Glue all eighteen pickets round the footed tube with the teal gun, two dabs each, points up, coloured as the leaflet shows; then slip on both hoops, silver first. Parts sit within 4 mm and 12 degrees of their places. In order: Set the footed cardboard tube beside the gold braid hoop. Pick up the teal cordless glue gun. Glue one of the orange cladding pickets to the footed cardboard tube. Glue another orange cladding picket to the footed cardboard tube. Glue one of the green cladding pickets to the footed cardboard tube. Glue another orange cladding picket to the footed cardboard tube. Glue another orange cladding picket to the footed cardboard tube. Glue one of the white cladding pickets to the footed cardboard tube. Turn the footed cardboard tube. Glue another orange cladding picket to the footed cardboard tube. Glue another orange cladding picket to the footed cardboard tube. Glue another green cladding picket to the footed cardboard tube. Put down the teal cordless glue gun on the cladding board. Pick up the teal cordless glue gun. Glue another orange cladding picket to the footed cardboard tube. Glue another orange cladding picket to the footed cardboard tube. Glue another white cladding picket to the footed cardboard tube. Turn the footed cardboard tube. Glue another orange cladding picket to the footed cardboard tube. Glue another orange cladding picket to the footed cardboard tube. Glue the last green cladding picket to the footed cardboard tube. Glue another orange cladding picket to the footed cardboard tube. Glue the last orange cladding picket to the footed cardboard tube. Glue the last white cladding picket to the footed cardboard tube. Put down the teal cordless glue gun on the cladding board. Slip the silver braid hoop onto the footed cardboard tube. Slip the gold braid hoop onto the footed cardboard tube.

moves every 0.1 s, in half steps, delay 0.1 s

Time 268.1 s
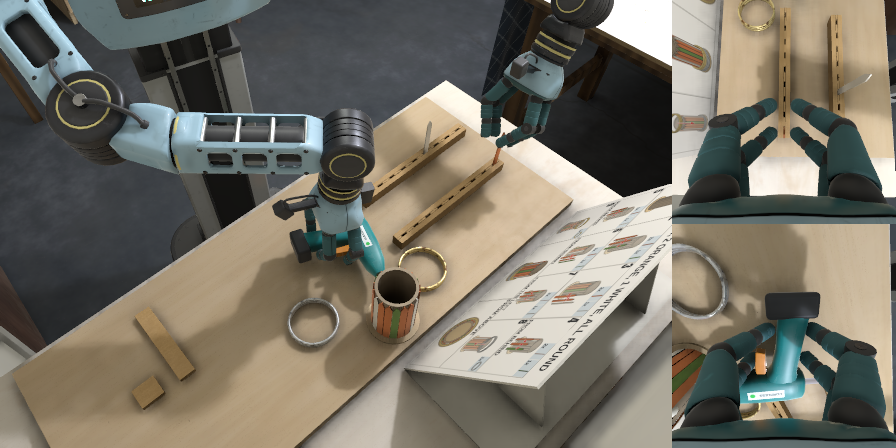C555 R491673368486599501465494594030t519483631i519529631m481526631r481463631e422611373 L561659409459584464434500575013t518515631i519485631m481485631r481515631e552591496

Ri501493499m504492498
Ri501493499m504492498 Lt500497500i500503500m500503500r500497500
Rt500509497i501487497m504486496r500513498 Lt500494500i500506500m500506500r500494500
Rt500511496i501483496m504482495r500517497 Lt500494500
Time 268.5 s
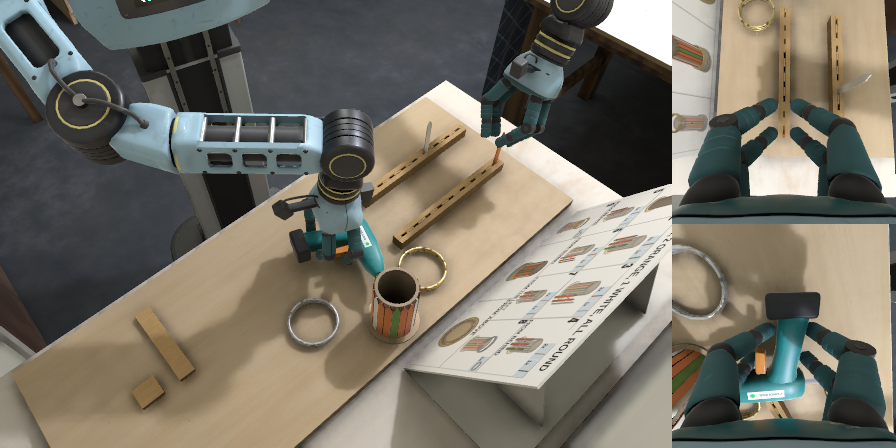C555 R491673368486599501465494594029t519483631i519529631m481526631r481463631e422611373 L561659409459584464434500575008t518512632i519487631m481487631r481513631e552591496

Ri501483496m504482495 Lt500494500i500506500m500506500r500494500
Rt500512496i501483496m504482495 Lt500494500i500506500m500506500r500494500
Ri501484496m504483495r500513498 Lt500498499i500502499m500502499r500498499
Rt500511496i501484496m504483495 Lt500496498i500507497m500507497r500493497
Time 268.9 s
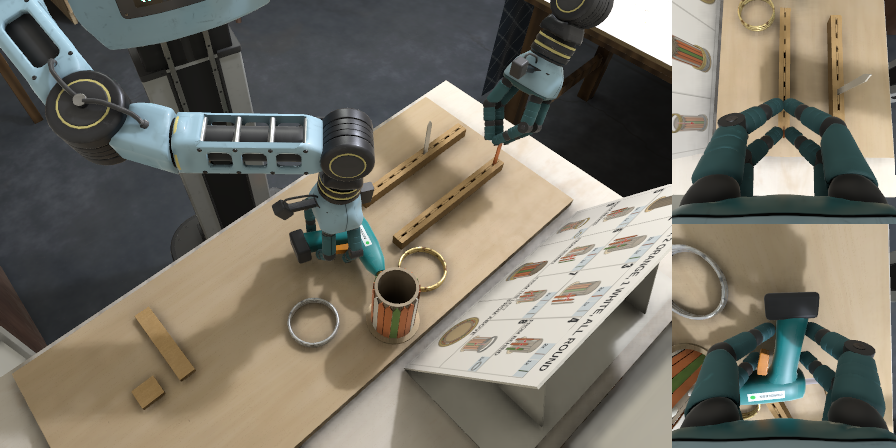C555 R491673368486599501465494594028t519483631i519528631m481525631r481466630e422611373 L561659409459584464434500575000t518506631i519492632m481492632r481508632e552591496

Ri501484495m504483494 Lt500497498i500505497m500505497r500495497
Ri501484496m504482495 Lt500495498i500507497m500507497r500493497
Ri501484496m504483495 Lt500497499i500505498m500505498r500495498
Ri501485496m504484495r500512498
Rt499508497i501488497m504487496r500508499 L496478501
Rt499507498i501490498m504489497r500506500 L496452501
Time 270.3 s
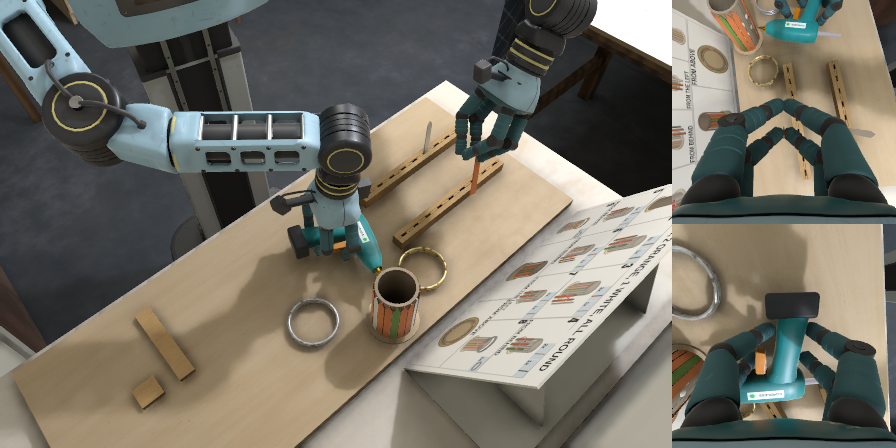C555 R490673371486599501465494594030t519483631i519529631m481526631r481462631e421611373 L544649389458582463450513586000t518506631i519493631m481493631r481507631e555587486

R409490505i501494499m504493498 L415516401482522492500
R399490490i501493499m504492498 L418516402482522492500
R406490485i501493499m504492498 L429514414484520493500
R421490486i501493499m504492498 L443512433486516493500
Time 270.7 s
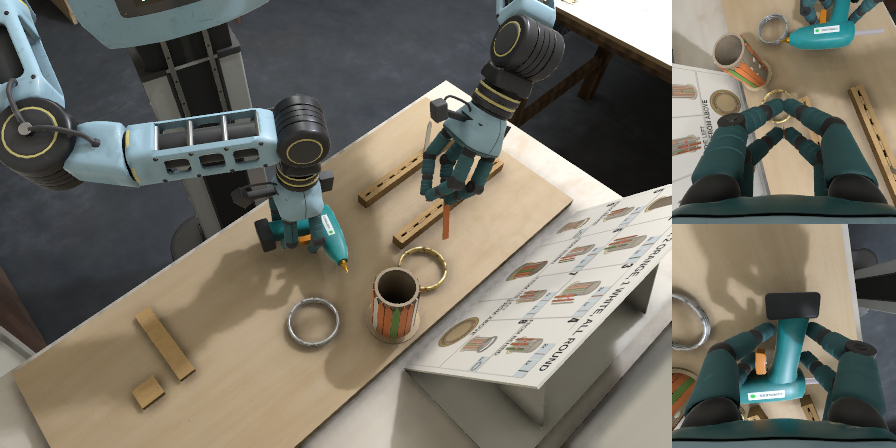C555 R473672371487599501465495594030t519483631i519529631m481526631r481463631e404614364 L529652370456581461465525590000t518506631i519493631m481493631r481507631e555585466

R446492490i501493499m504492498 L463506457i500503498
Ri501493499m504492498 L481504480495504497500
Ri501493499m504492498
Ri501493499m504492498
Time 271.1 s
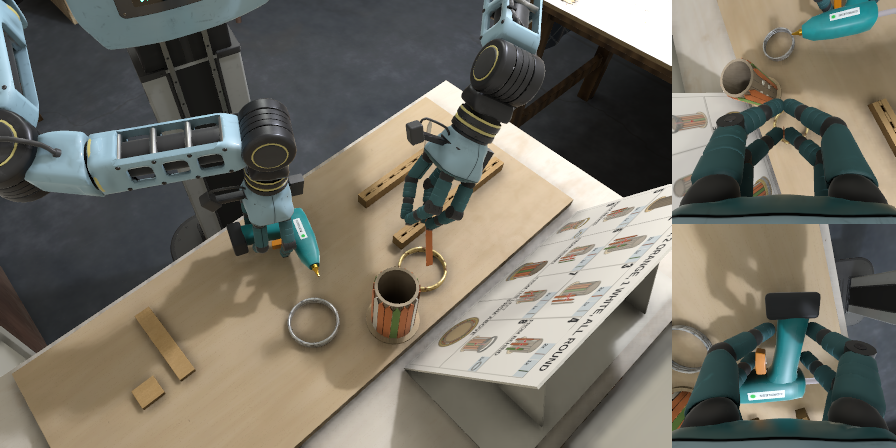C555 R467671370486599501465494594030t519483631i519529631m481526631r481463631e398614362 L524653365456580460470529591000t518506631i519493630m481493631r481507631e554586460

Ri501493499m504492498 L499498502
R496498501i501493499m504492498
Ri501493499m504492498
Ri501493499m504492498 L496498501
Ri501493499m504492498 L481502490
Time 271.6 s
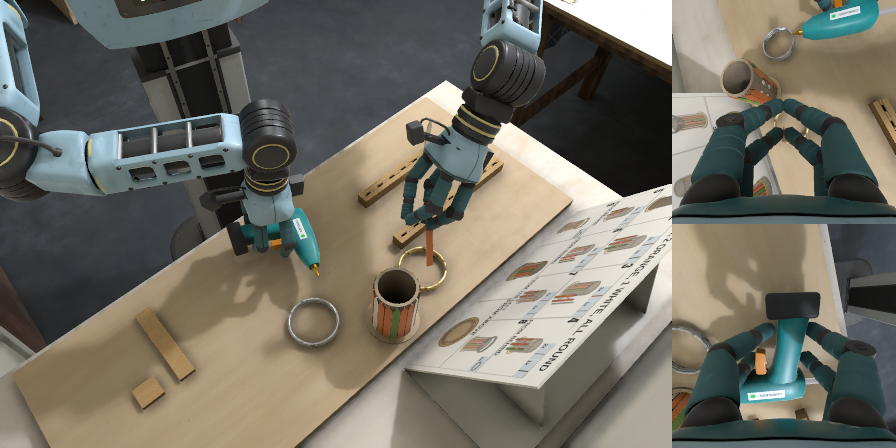C555 R467671370486599501465494594030t519483631i519529631m481526631r481463631e398614362 L525653365456580460470529591000t518506631i519493630m481493631r481507631e554586460

Ri501493499m504492498 L462508476500502500500e491500461
Ri501493499m504492498e501506504 L442514464e485496446
Ri501493499m504492498r500505500 L429516459
Ri501493499m504492498 L429516461
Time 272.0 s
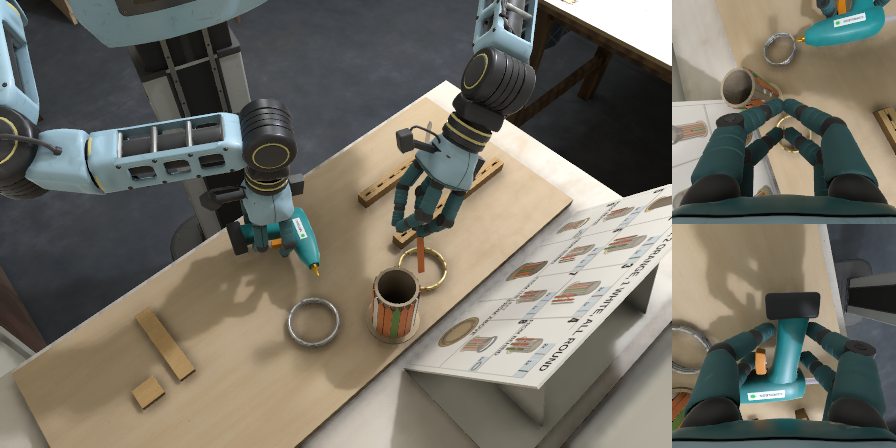C555 R467671370486599501465494594030t519483631i519529631m481526631r481463631e398615362 L518655360456580461471529591000t518506631i519493630m481493631r481507631e552585453

Ri501493499m504492498 L439512467
Ri501493499m504492499 L455510475t500498499
Ri501493499m504492499 L469508482
Ri501493499m504492498r500506499 L481508488
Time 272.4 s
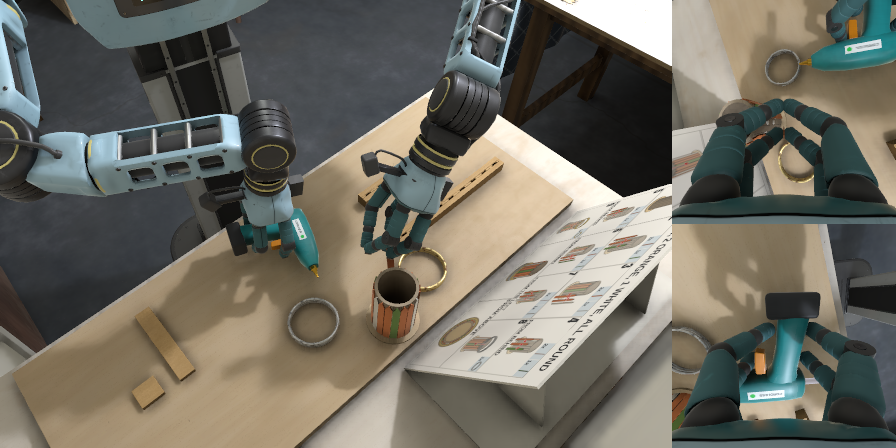C555 R467671370486599501465494594030t519483631i519529631m481526631r481462631e398615362 L509658355456581460471529591000t518506631i519493630m481493631r481507631e549586446

Ri501493499m504492498 L488506493
Ri501493499m504492498 L493504496
Ri501493499m504492498 L496502499
Ri501493499m504492498r500506500 L497502503493500497500t500501499i500501499m500502498r500498498
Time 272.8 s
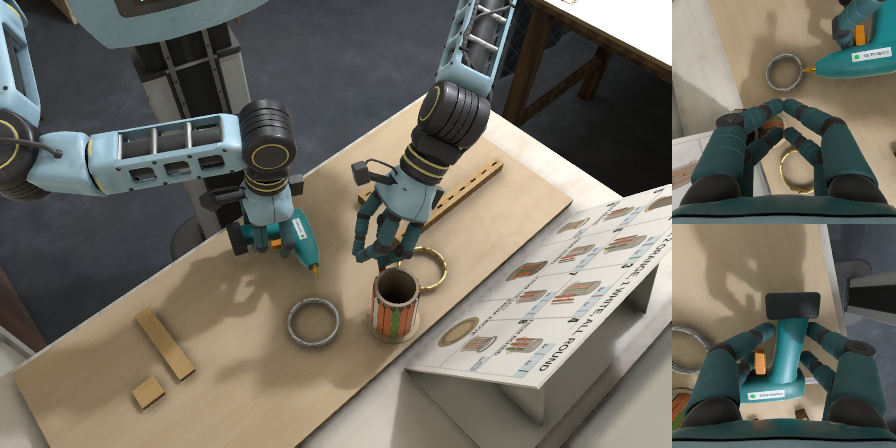C555 R467671370486599501465494594030t519483631i519529631m481526631r481462631e398615362 L507659353456580460471529591000t518506631i519493630m481493631r481507631e548586444

Ri501493499m504492498 L497498507487500495500t500508500i500494500m500495499r500505499
Ri501493499m504492498 L496496509475500491500t500514501i500488501m500489500r500511500e509490522
Ri501493499m504492498 L496494511464500488500t500513501i500487501m500488501r500512501e514488532
Ri501493499m504492498 L496494511458500485500i500491501e511484530
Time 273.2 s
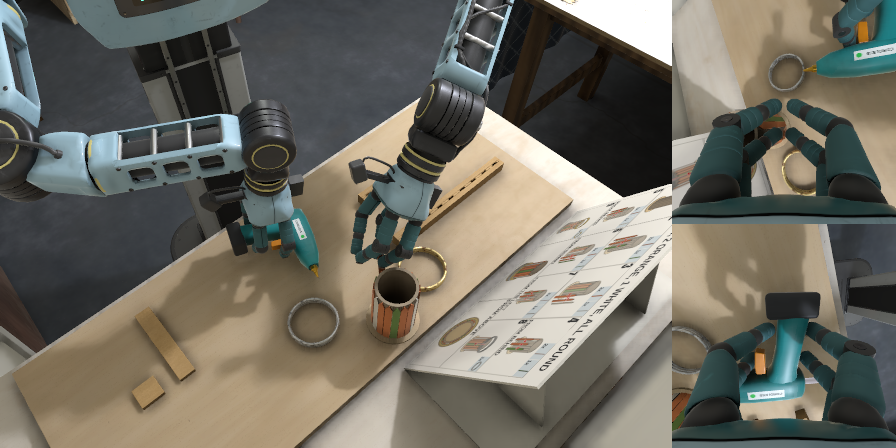C555 R467671370486599501465494594030t519483631i519529631m481526631r481462631e398615362 L507659353458578453472538588014t518516631i519485631m481486631r481514631e550585448

Ri501493499m504492498 L496492509454500486500t500503500i500496500e511490530
Ri501493499m504492498 L494492508454502486500t500500499i500499500e511508530
Ri501493499m504492498e502500501 L491490504454502488500t500499500e517550545
Ri501493499m504492498 L495490497465502490500
